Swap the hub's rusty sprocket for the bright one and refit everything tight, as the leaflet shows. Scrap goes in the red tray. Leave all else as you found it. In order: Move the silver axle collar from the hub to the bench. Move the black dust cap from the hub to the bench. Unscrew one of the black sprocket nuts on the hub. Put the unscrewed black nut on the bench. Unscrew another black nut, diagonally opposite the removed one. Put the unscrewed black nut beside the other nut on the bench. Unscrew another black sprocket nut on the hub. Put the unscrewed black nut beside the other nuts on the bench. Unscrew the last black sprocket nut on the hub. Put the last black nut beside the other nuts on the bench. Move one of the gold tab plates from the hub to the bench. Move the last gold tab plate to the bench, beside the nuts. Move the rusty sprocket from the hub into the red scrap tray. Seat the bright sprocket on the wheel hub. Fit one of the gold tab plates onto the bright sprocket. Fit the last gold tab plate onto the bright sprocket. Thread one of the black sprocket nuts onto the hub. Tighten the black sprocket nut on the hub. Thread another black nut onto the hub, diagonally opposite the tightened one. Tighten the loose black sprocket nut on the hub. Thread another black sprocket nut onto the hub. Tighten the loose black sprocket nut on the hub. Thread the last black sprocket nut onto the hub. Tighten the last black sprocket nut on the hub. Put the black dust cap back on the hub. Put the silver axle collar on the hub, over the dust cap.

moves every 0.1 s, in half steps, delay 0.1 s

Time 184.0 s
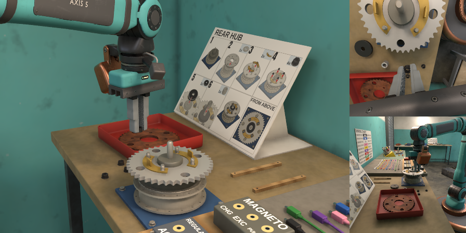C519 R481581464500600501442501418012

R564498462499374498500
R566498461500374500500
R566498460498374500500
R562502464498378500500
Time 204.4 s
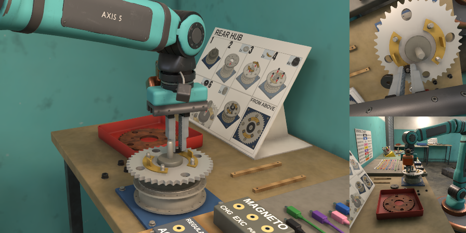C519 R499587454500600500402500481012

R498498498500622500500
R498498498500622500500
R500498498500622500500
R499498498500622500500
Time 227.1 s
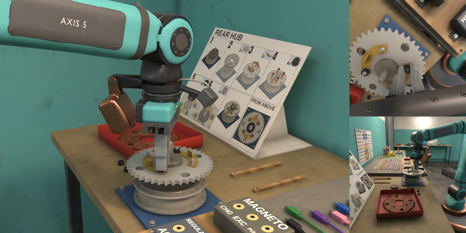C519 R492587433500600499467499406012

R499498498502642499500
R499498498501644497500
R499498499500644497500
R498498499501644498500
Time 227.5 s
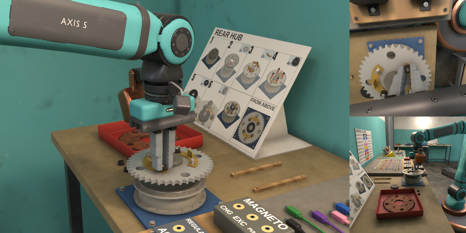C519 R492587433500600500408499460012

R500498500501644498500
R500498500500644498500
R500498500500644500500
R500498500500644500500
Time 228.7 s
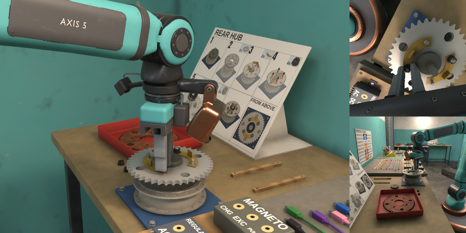C519 R492587433500600500548500588014

R497498499500646500500
R497498500500646500500
R498498499500646500500
R500500500500644500500
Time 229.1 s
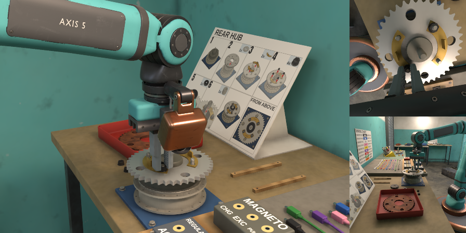C519 R492587433500600500597500523014

R500500500500644500500
R500500500500634500500
R500498498500594500500
R499498498500550500500
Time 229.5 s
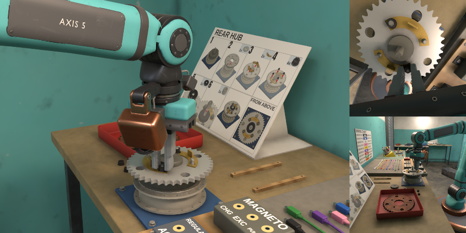C519 R492587433500600500586500450013

hold
hold
hold
R499498498500492500510
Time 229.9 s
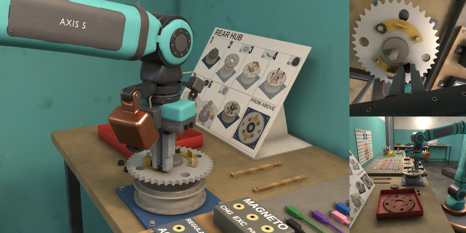C519 R492587433500600500582500443012

R499496498500454500506
R499494498500408500500
R499494498500374500500
R497496499500358500500
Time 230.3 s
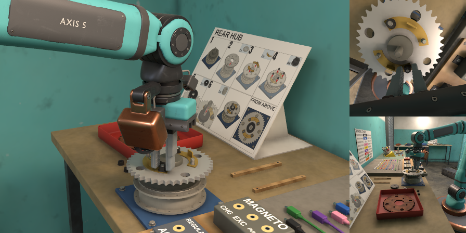C519 R492587433500600500598500480018

R498498498500356500500
R498498500500354500500
R498498498500354500500
R498498499500354500500
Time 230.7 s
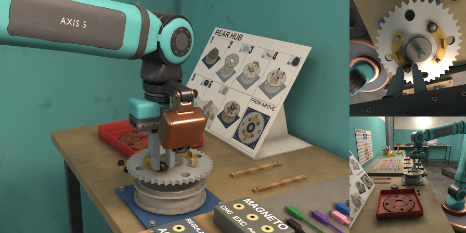C519 R492587433500600500580500559018

R498498499500354500500
R499498498502354499500
R499498498502354499500
R499498498502356499500
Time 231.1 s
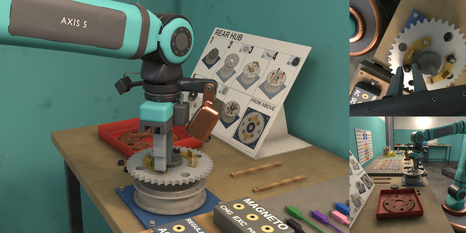C519 R492587433500600500509500600018

R498498498500356500500
R498498498500356500500
R498498499500354500500
R498498499500354500500
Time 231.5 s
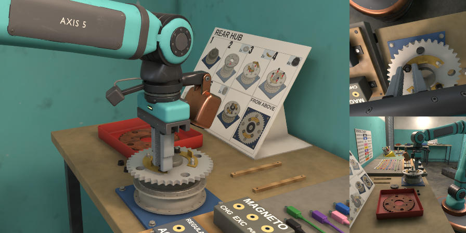C519 R492587433500600500441500580018

R499498499500354500500
R499498498500354500500
R499500498501356502500
R500502498500362502500
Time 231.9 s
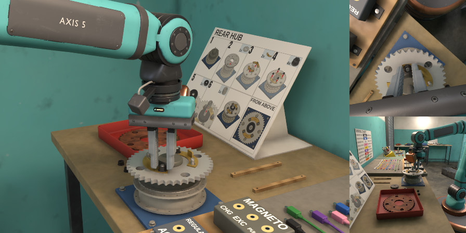C519 R492587433500600500400500499018

R500502498500402502500
R498500498500446500500
R498498499
R498498499
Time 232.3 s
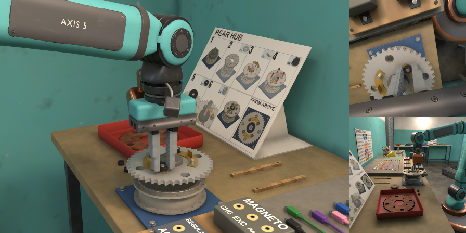C519 R492587433500600500410500457018

hold
hold
R498498499500540500482
R498498499500578500500
R500498500500610500500
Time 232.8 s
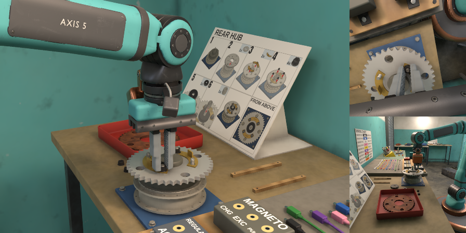C519 R492587433500600500406500466013

R498498499500496500500
hold
R498498498
hold
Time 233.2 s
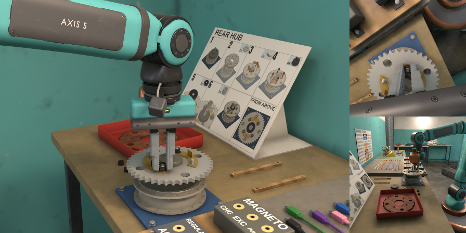C519 R492587433500600499404500474013

hold
R499498498500466500500
R499498497500432500500
R499498497500402500500
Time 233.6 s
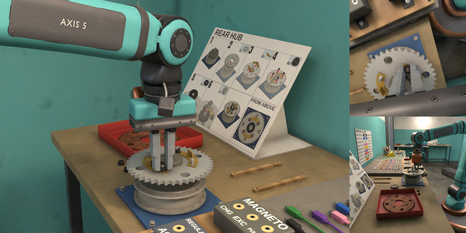C519 R492587433500600500410500457013

R498498499500392500500
R498498499500390500500
R499498499500390500500
R499498498500392500500
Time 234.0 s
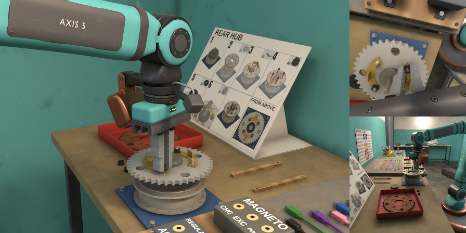C519 R492587433500600500452500412012

R499498498500392500500
R497498499500392500500
R498498498500390502500
R498498498500390502500
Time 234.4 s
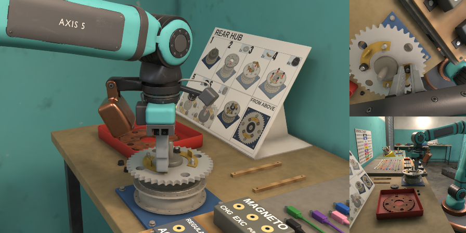C519 R492587433500600500512500401012

R498498498498396502500
R499498498498426499500
hold
hold
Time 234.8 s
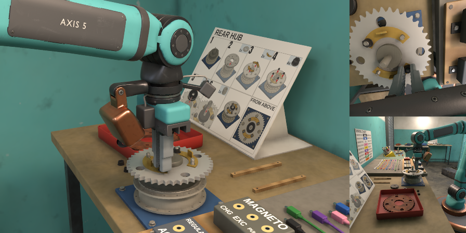C519 R492587433500600500556500417012

hold
hold
R497498498500500500510
R497498498500500500507
hold
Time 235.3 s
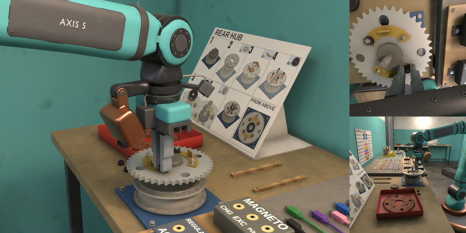C519 R492587433500600500557500418023

hold
R500494500500502500500
R500484500500510500500
R498474499500524500500
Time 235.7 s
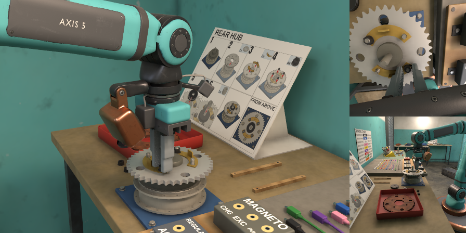C519 R492587433500600500556500417019

R493474503500560500500
R486482508500594500500
R482492513500622500500
R480496516500632500494
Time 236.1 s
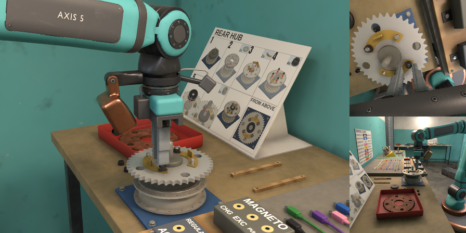C519 R490584434500600500515500401019

R479498517500634500500
R479498517500634500500
R479498515502632500500
R482500513502626499500
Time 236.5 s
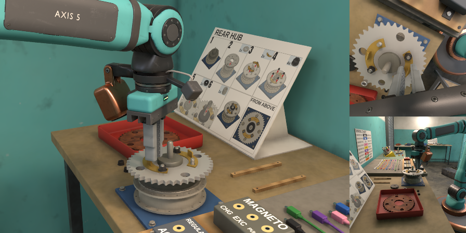C519 R487584437500600499442499419013

R486500508502602499500
R490500504500564500500
hold
hold
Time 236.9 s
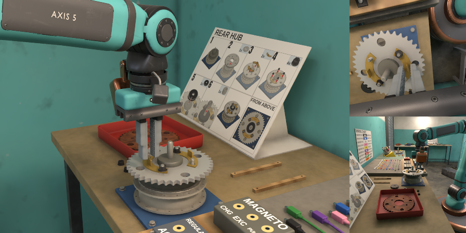C519 R485584438500600500412500453013

hold
hold
R500506500
R500512500
R502518501
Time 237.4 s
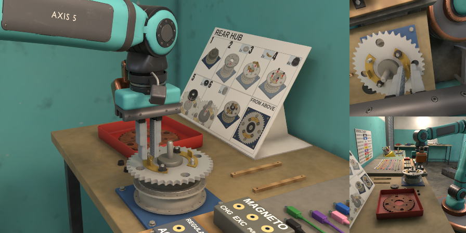C519 R485585438500600500412499453013

R501518498
R499514497
hold
hold
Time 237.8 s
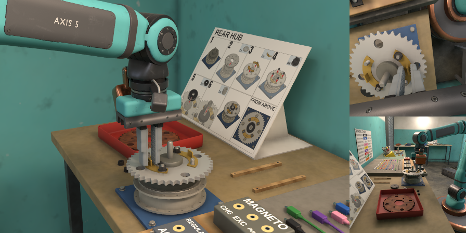C519 R486588438500600500412499453013

hold
R498498499501500498487
hold
hold
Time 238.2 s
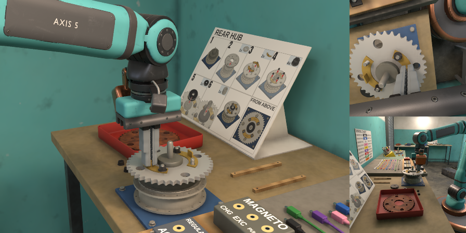C519 R485588438500600500412500453002

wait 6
R498500499
hold
R499500497
R498500499
hold
R498502499
hold
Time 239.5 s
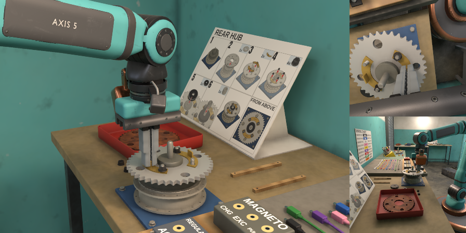C519 R485588438500600500412500453002

hold
hold
hold
R498498499
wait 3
R498498499500500500511
hold
hold
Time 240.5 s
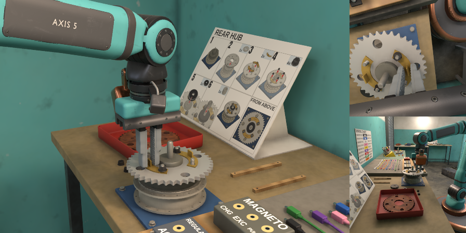C519 R485588438500600500412500453013

hold
R499494497
R499482497
R504474493500484500500
R516474483500448500500
R528482474500414500504
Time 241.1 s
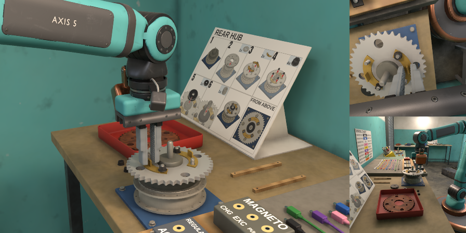C519 R486586438500600500414500450013

R535494468500398500500
R531504471500408500500
R520514480500440500500
R508518490
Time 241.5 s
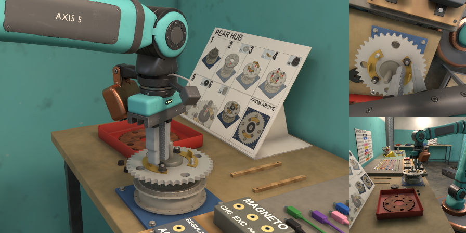C519 R491585433500600500451500413017

hold
hold
R499500498
hold
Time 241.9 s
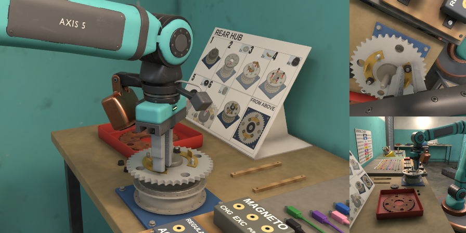C519 R492587433500600500457500410017

hold
R499498498500544500483
R497498499500588500500
R497498499500626500500
R499498498500636500500
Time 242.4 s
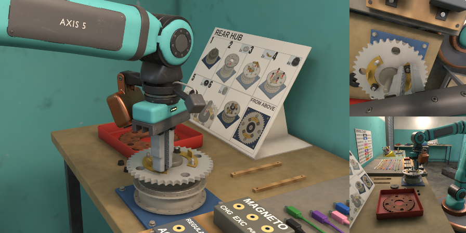C519 R492587433500600500427500432012

R499498499500640500500
R498498499500640500500
R498498499500640500500
R498498498500638500500
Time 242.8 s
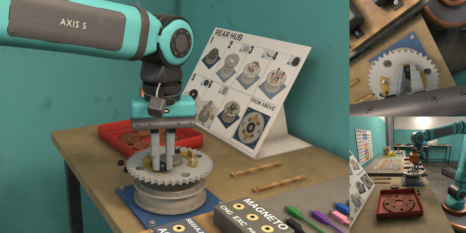C519 R492587433500600500400500506012

R498498498500638498500
R498498499499640498500
R497498499499640498500
R499498498500640500500
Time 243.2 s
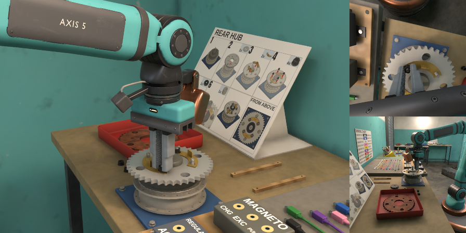C519 R492587433500600500435500576012

R498498499500638500500
R498498499500638500500
R499498497500640500500
R498498498500640500500
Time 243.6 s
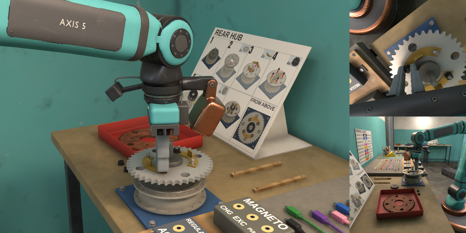C519 R492587433500600500509500600012

R498498498500640500500
R498498499498638501500
R499498498498638501500
R499498498498634501500
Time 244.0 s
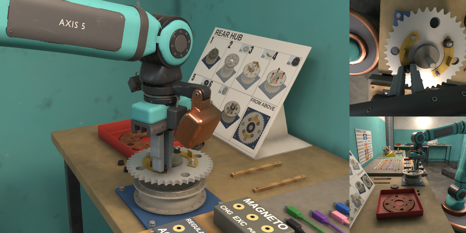C519 R492587433500600500578500563012

R498498499500612500500
R499498497500584500500
R499498497500562500500
R498498498500552500500
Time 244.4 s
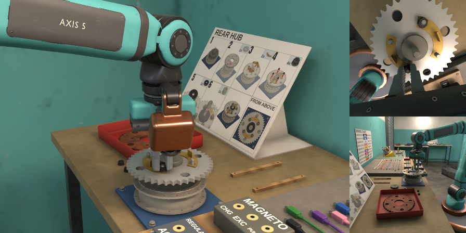C519 R492587433500600500599500512012

R498498498500550500500
R498498498500548500500
R498498498500548500500
R498498498500548500500
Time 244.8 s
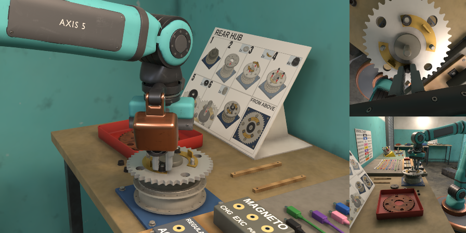C519 R492587433500600500599500484012

R498500498500548500500
R498500499500550500500
R497500499500550500500
R497500499501546502500
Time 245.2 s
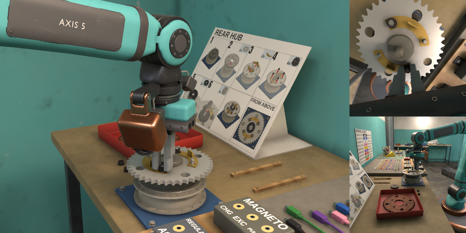C519 R492587433500600500590500456012

R496500497501532502500
hold
R498500497498506501500
hold
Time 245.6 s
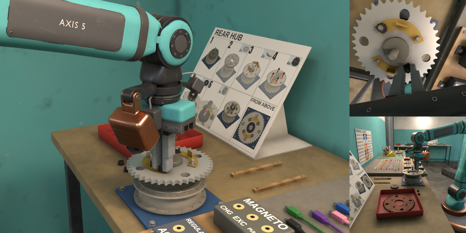C519 R492588433500600500583500444012

hold
hold
R498496497500452500510
R498492497500406500506
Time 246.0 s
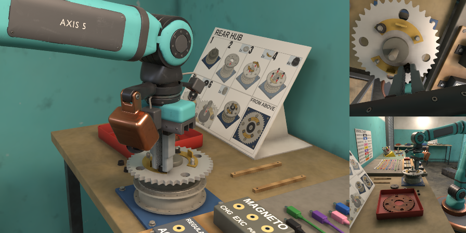C519 R492588433500600500585500447022

R499492498500368500500
R498494501500358500500
R498498500500356500500
R498498498500354500500
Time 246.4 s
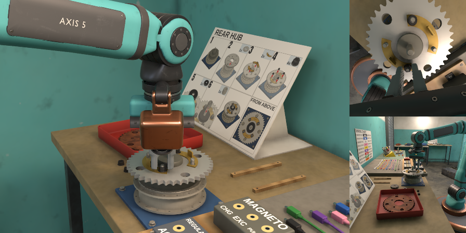C519 R492587433500600500598500522018

R498498498500354500500
R499498497500354500500
R498500499500354500500
R499502498502362499500
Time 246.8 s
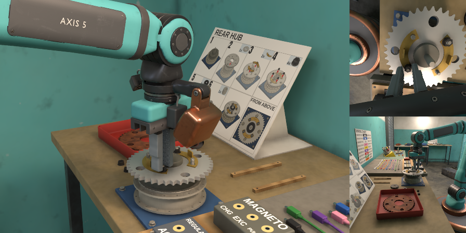C519 R492587433500600500549501587018

R497502499502402499500
R497500499502446499500
hold
R500498498500496500500
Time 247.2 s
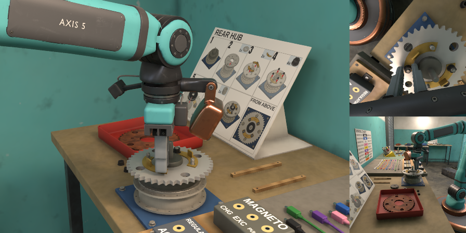C519 R492587433500600500508500600018

hold
hold
R498498500500500500482
hold
R498498498
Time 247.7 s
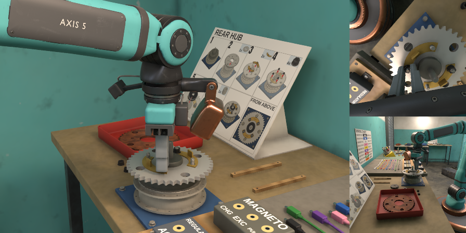C519 R492587433500600500507500600012

hold
R498498498500510500500
R498498498500524500500
R498498498500538500500
R498498498500546500500
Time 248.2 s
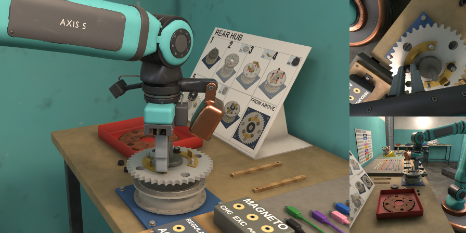C519 R492587433500600500517500598012

R498498498500548500500
R498498499500548500500
R497498499500548500500
R499498498500548500500
